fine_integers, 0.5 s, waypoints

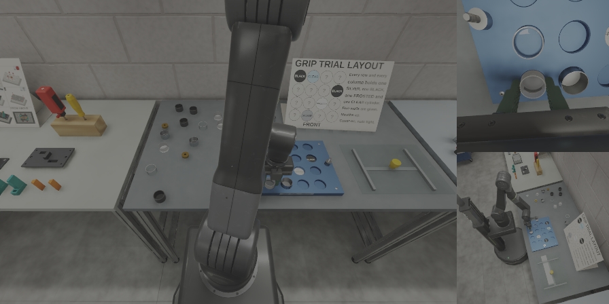R 321 -151 36, 1 0 -100, 0 -100 0, 38. Base. Head 0 49. Camera -91 -1 670, 66 0 -75, 0 -100 0
32111,-15055,3645,31401,-54,81,3814,0,0,0,-7,8510

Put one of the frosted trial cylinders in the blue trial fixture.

32112,-15026,3456,31397,-51,90,5214,2,-10,-5,-33,8501
